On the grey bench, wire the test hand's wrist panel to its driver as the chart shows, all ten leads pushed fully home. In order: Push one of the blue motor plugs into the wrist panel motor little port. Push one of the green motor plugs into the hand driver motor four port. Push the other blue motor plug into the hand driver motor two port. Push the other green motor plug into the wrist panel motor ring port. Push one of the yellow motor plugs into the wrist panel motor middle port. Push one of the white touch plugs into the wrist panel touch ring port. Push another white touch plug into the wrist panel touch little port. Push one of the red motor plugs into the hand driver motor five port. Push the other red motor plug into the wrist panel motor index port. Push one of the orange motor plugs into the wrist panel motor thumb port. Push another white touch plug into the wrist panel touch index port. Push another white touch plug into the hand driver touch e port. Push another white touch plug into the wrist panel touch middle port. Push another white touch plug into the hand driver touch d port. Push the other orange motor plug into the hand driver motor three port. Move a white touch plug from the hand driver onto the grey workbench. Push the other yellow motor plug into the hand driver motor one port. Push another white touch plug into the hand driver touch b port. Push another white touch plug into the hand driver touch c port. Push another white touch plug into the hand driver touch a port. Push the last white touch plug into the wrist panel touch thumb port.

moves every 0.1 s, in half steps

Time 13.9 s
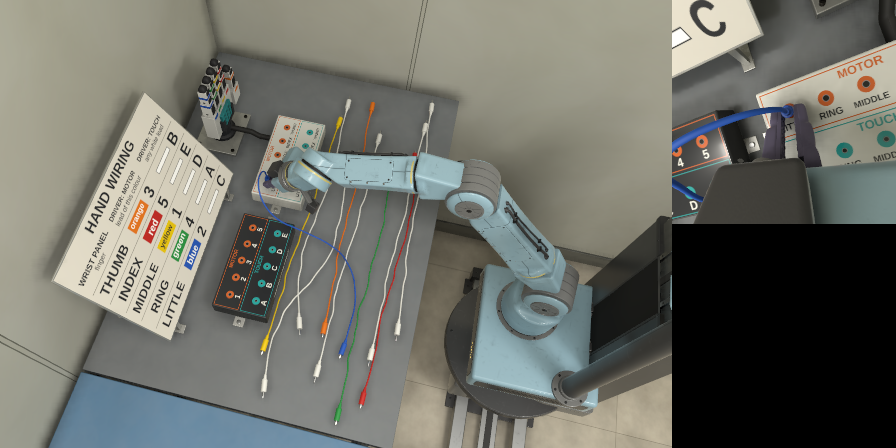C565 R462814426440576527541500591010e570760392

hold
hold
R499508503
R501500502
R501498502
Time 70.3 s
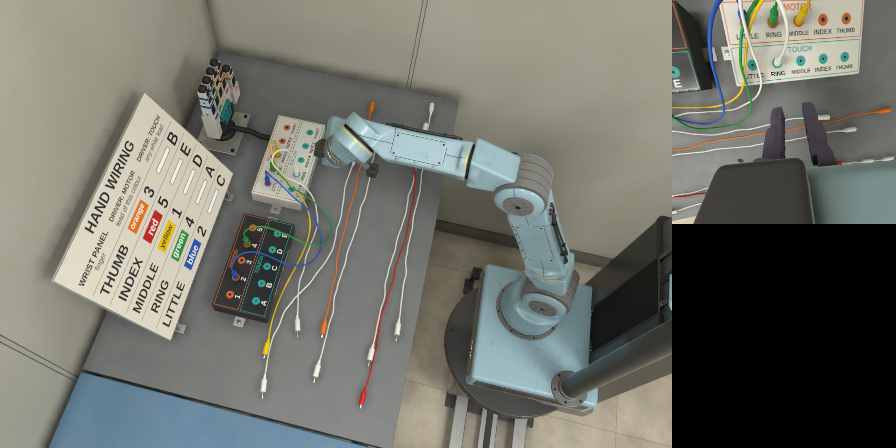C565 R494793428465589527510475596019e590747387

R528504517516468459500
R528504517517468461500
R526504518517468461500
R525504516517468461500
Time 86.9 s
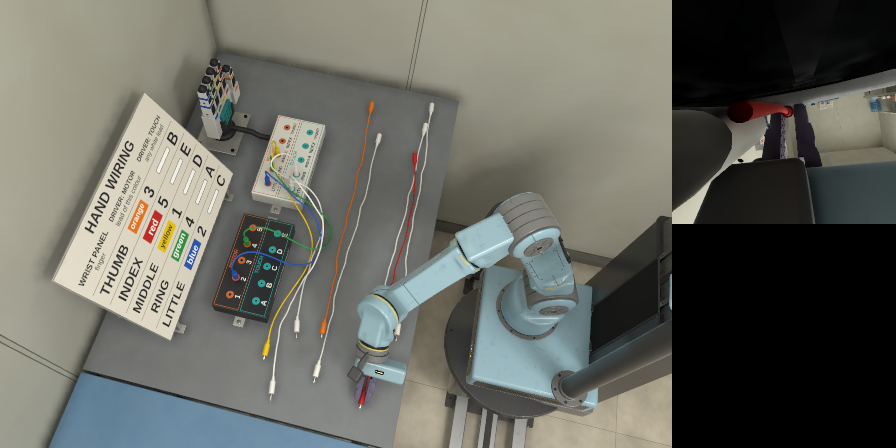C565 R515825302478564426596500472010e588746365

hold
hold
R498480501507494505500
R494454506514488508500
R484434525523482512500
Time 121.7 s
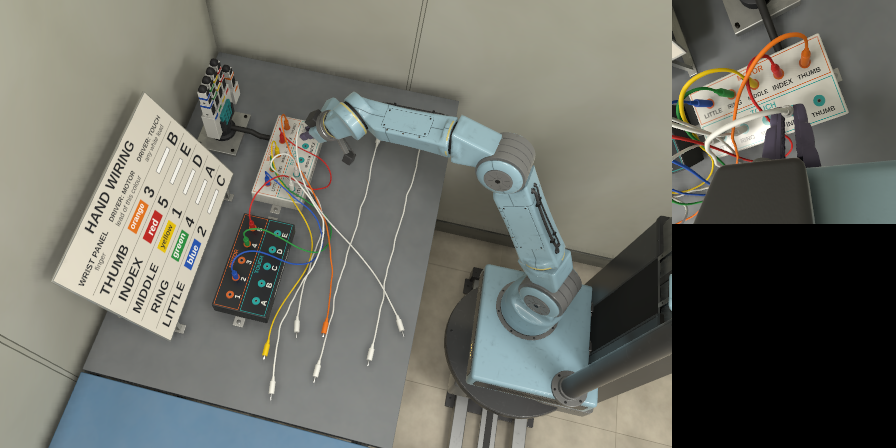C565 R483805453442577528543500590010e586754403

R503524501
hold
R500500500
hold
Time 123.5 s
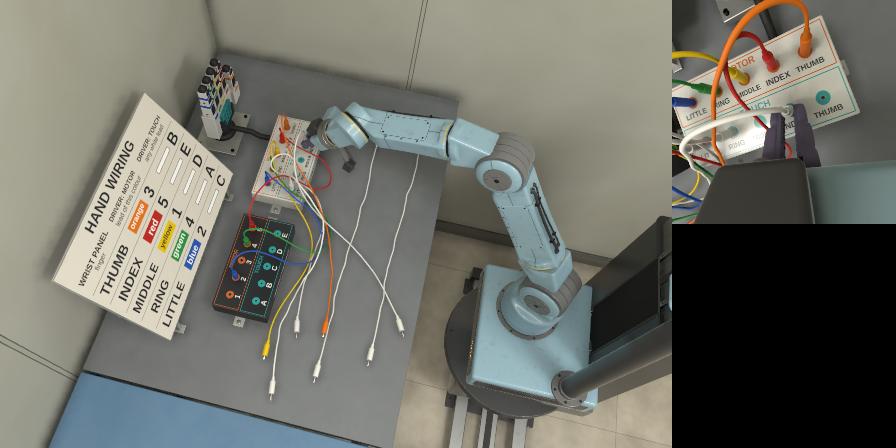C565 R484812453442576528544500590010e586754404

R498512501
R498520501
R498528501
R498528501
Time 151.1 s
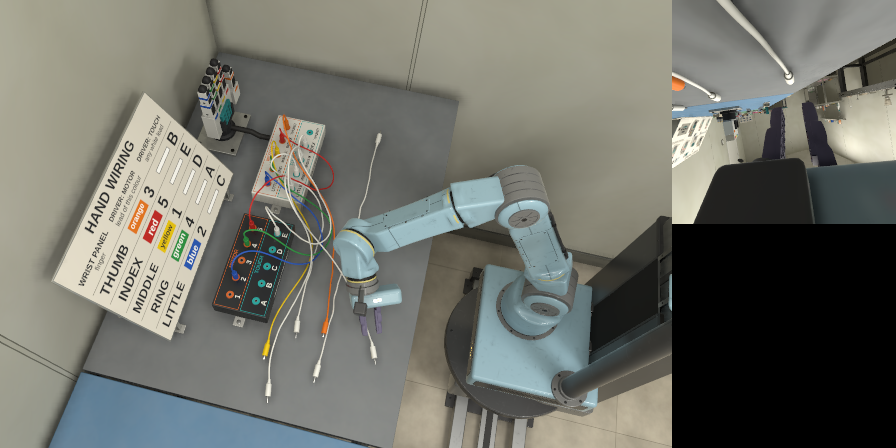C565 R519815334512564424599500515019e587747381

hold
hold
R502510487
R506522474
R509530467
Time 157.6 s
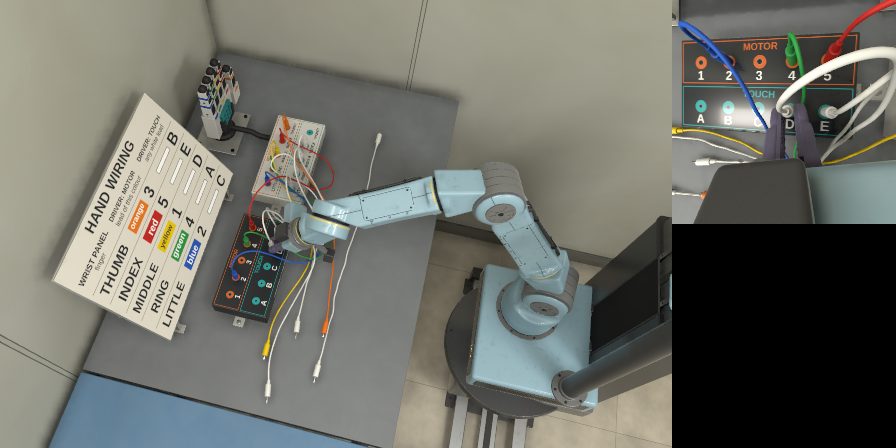C565 R466812382436577502504500600010e579753385

R497528499
R497528499
R496528500
R496520500498500496500
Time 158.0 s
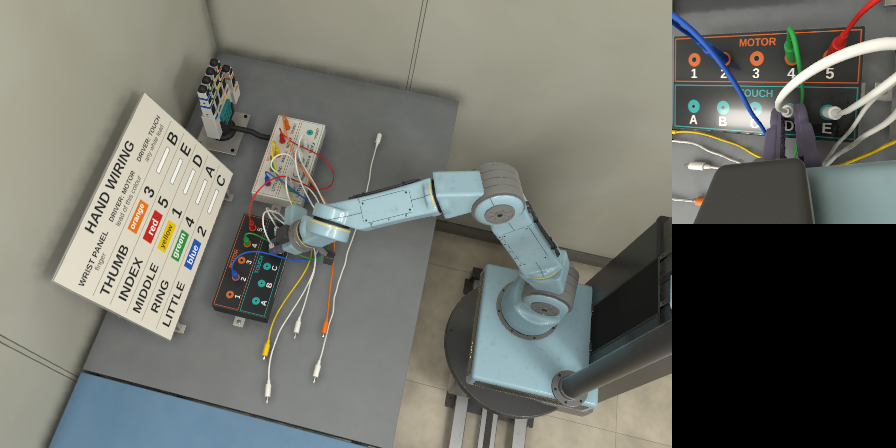C565 R466814382435576503504500600010e578753385

hold
hold
R497508499
R500500500
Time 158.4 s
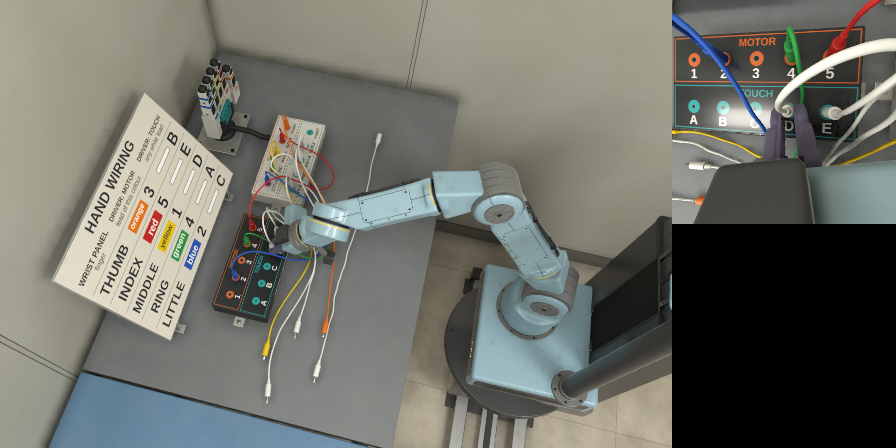C565 R466814382436577503504500600010e578753385

R500498500
hold
hold
hold
R500498500500500500510
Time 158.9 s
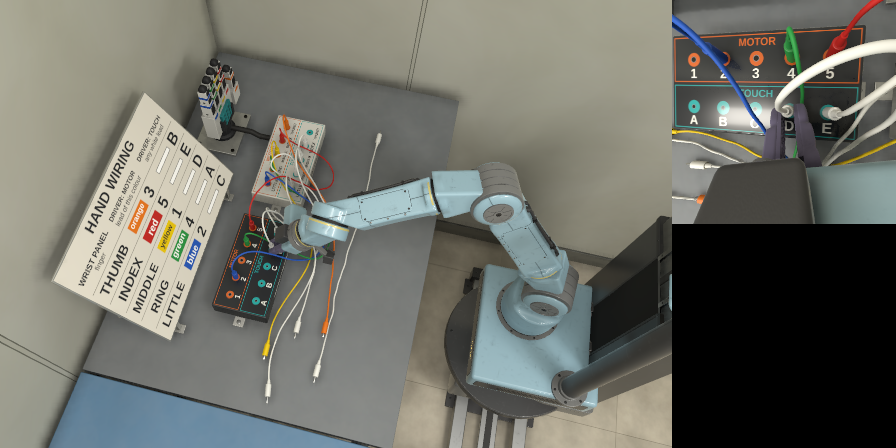C565 R466814382436577502504500600010e578753386

R500498500500500500509
hold
hold
R500500500
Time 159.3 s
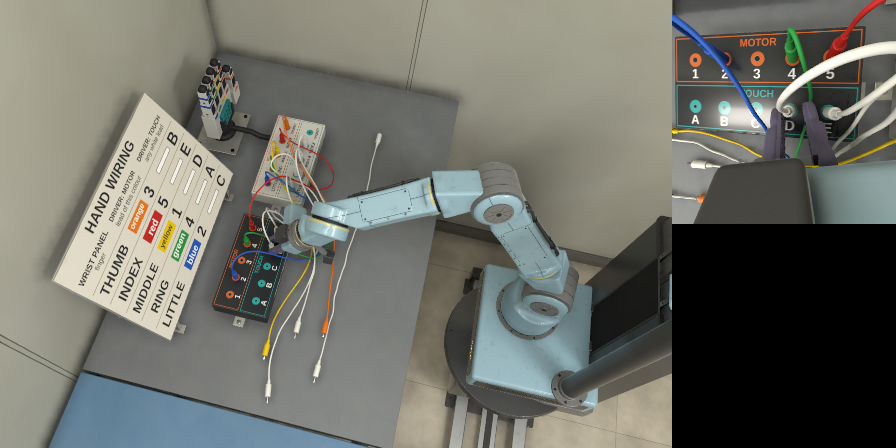C565 R466814382436577502504500600019e578753386

R501500497
R504494495
R513478495
R526460497497500499500
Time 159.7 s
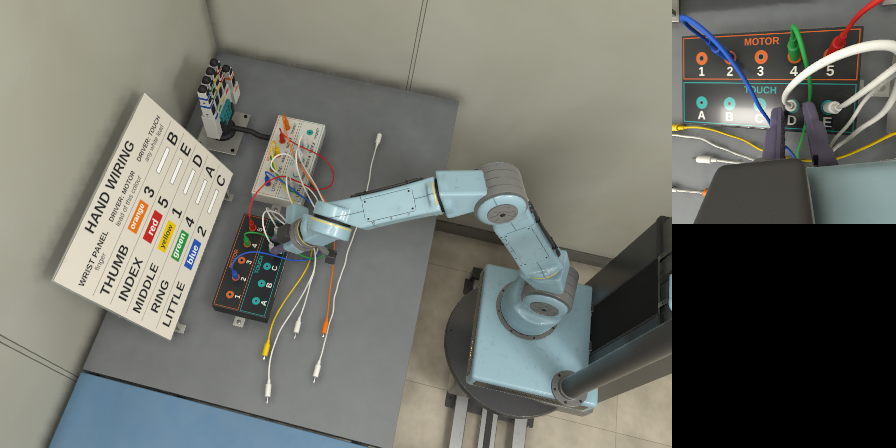C565 R468811381436577502504501600019e580752385

R536440499493506495500
R542430497487514489500
R544430492479522482500
R542438488470528475500
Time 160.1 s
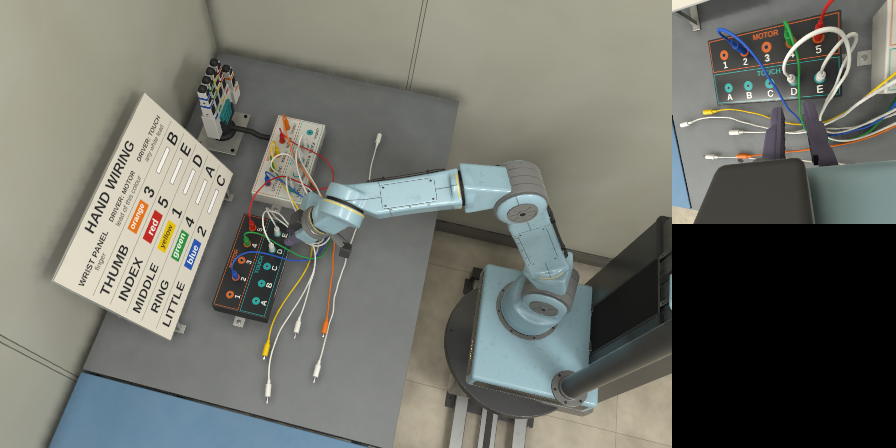C565 R476798381442582500514510598019e587748383

R533462477467530473500
R524486469467532473500
R518498463465532474500
R516500464465532474500
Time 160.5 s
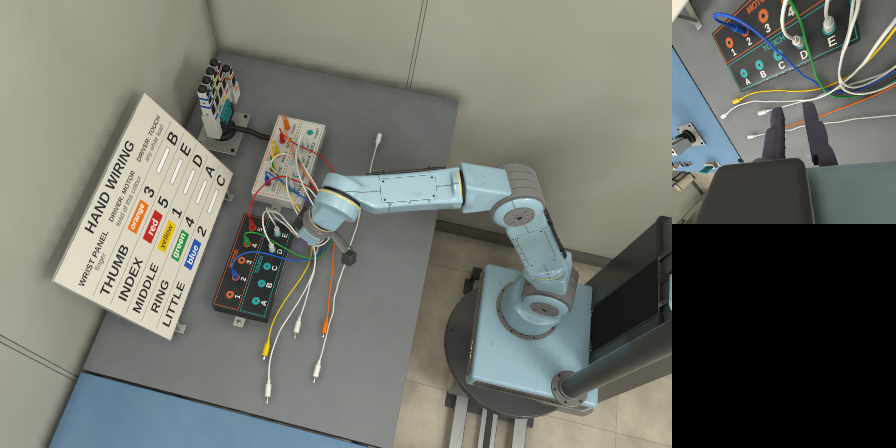C565 R482792374460591489544530585019e586748382

R516502466467532473500
R516502464467532473500
R517504465467532473500
R517508465467532473500
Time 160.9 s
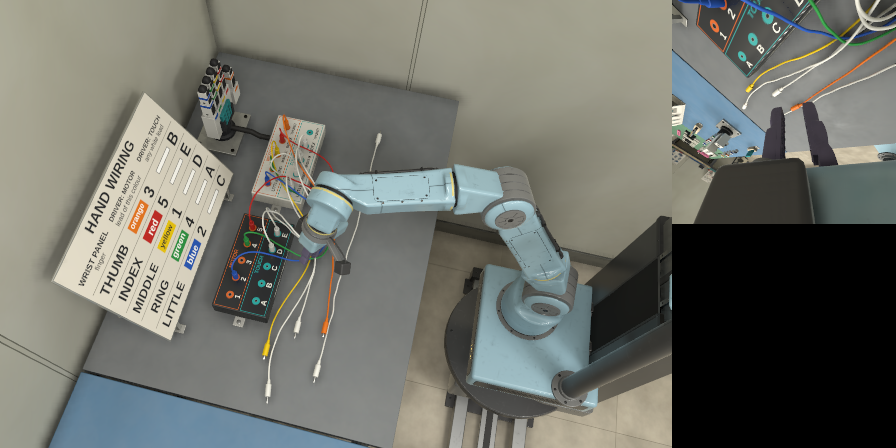C565 R486793366474593474569537562019e582750381

R516514466466532471500
R517518468467532473500
R517524468465532474500
R518524467465532474500e502502515
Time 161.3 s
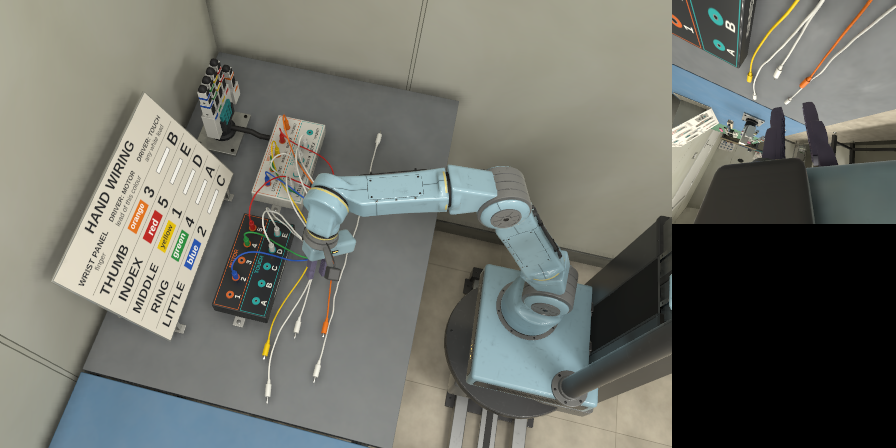C565 R490797359483588456588534533019e580751382

R517526468467530473500
R518526470468532474500
R518528470468532474500
R518528470465532474500
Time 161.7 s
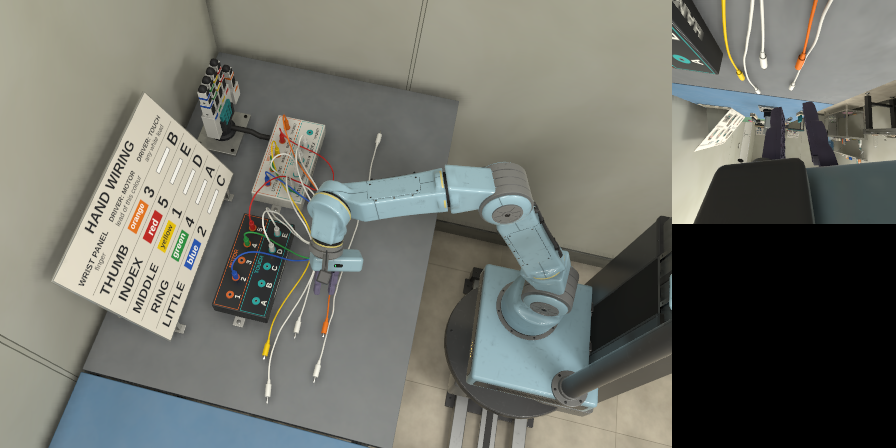C565 R493803352486578438598520503019e581751384

R513538474468530474500
R512544480471528477500
R506548490476522481500
R502546499482516487500
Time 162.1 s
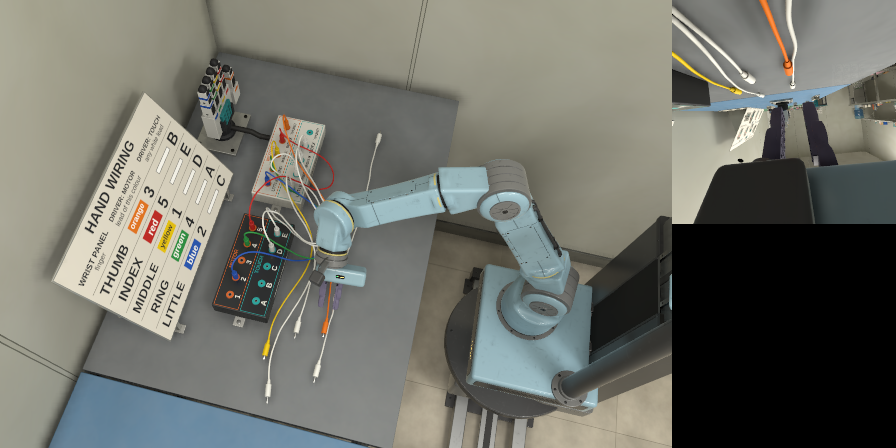C565 R495811348485567427598504483019e581751386

R499528503490508494500
hold
hold
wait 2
R498512485
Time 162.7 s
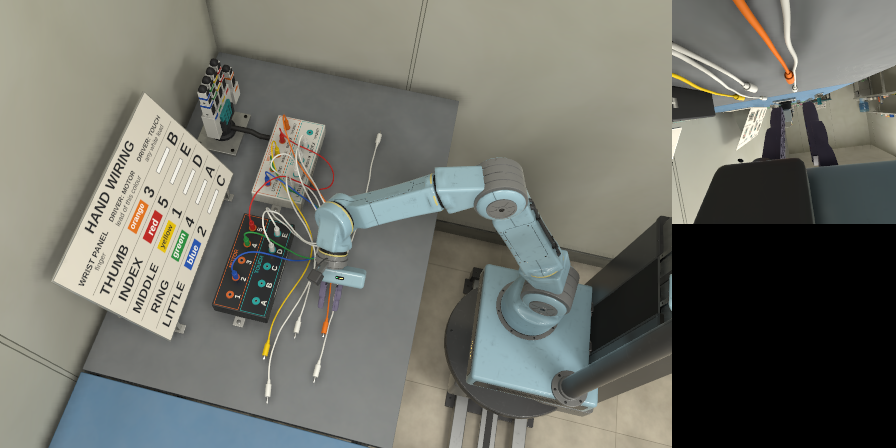C565 R495815349484564425598500479019e580752388

R498522471
R498528467500502500500
R497528470
R497528474
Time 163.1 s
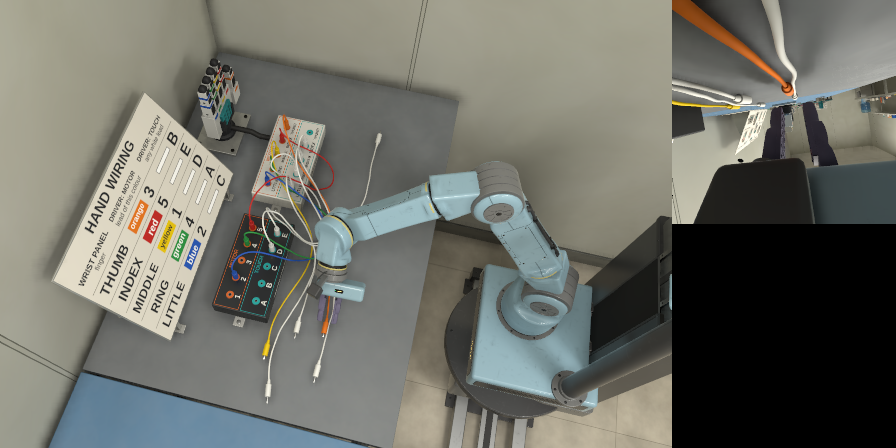C565 R495820342483564425598500478019e578753386

R498524485
R499520494
R499518498
R500512500
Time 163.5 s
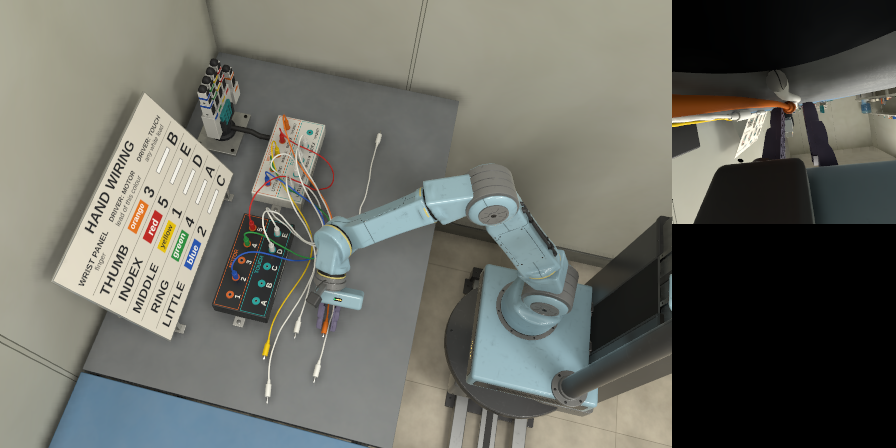C565 R494825340483564425598500478019e576754386

R500504500
hold
R500502500500500500481
hold
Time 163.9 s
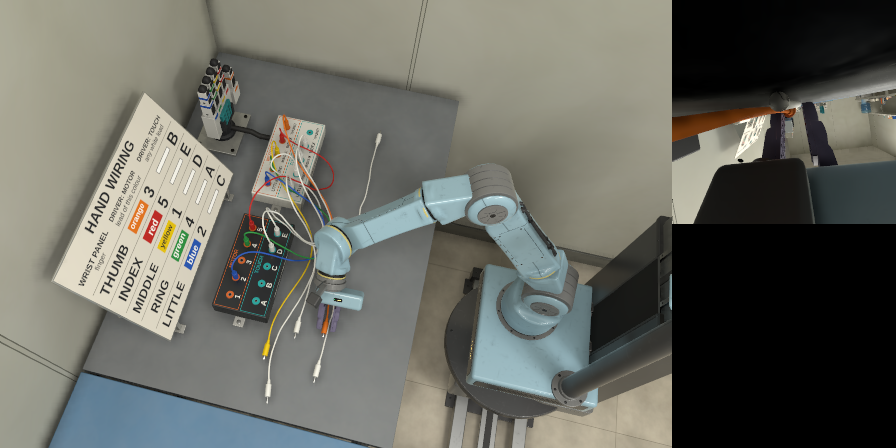C565 R495825340483564425598500478017e576755386

hold
hold
hold
hold
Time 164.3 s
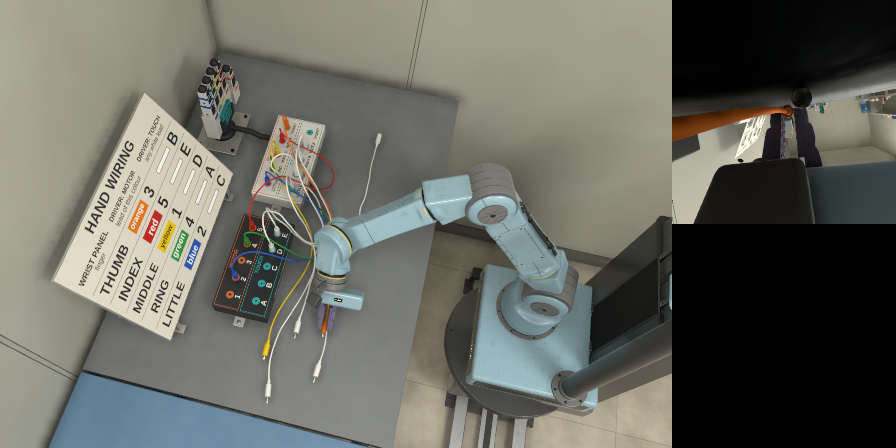C565 R495825340483564425598500478010e576755386

hold
hold
hold
hold
R498478501506496503500
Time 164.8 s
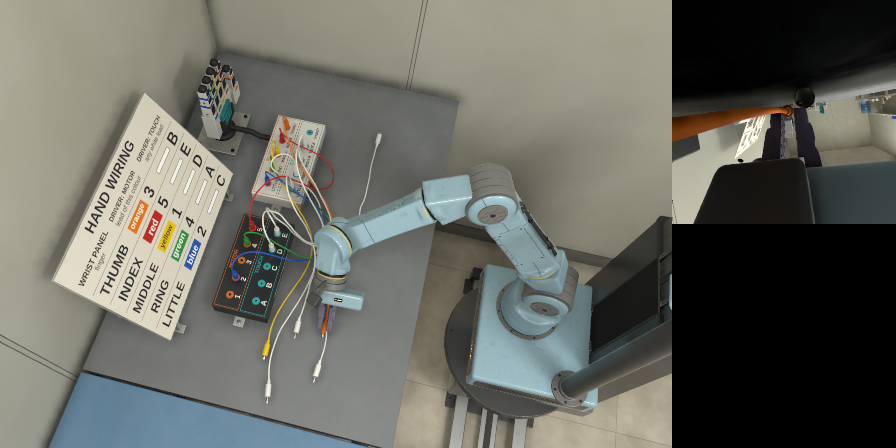C565 R495825340483564425598500478010e576755386

R496454502514490508500
R490436508524482514500
R478428519533476518500
R472434527537472521500
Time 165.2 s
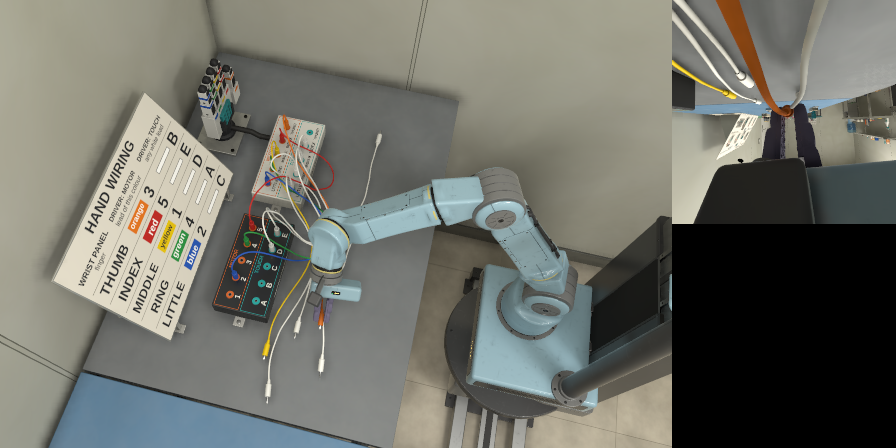C565 R492813342486575435599512492010e578752382

R466444530537472521500
R464446534537472521500
R464448534535472522500
R465448531536472524500
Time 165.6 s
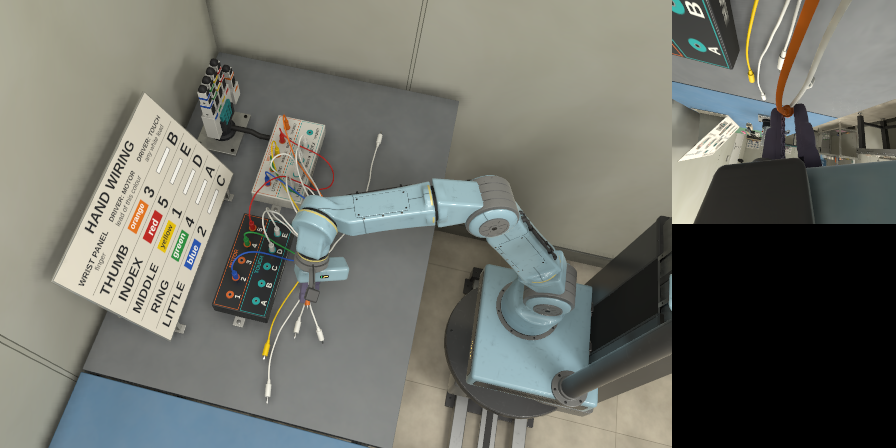C565 R485801349485587454595526519010e574755379

R465450531538472523500
R461454533538472523500
R458464535538472523500
R455476534538470523500
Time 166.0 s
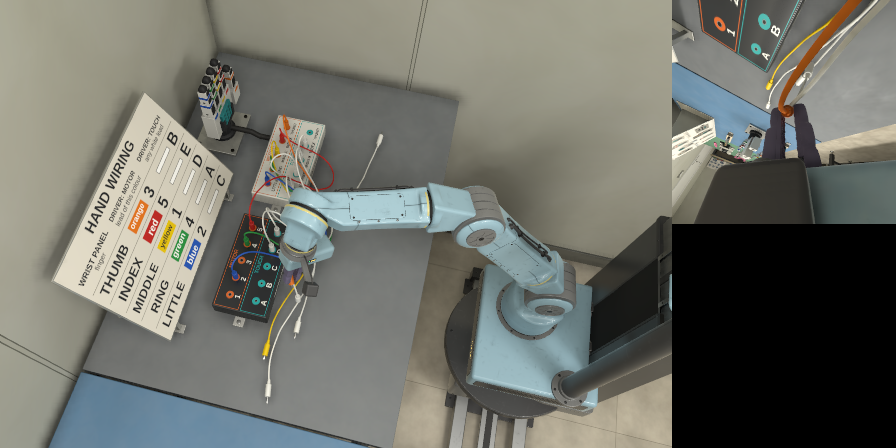C565 R477792356479594473584532543010e568759375

R451486536538470523500
R448494538536472524500
R447498536536472524500
R446500539538472523500
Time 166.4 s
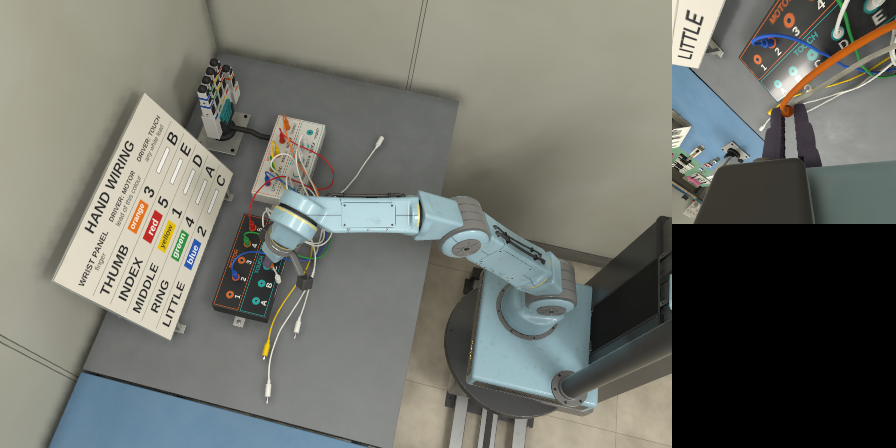C565 R467789364467594493566529569010e562764372

R446502539538472523500
R445502537538470523500
R447506536536472524500
R455532530532474521500
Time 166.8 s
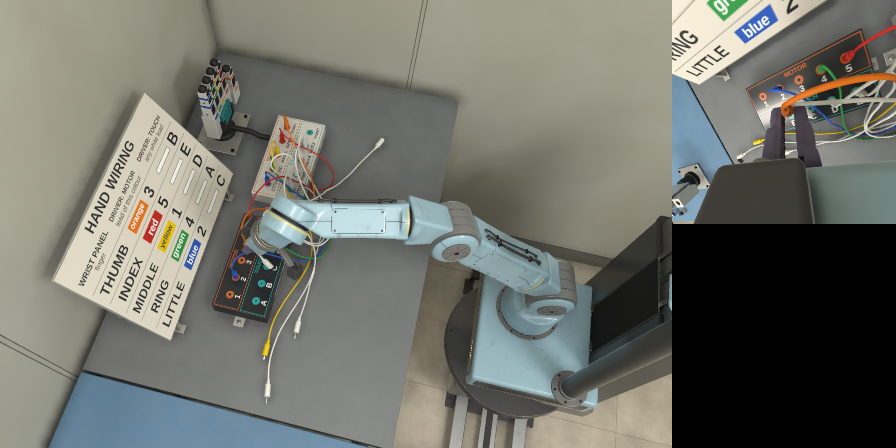C565 R454789373450586511542513590010e558767372

R466560521529478519500
R478576510522482515500e519484517
R489574501515488510500
R497560499507494505500
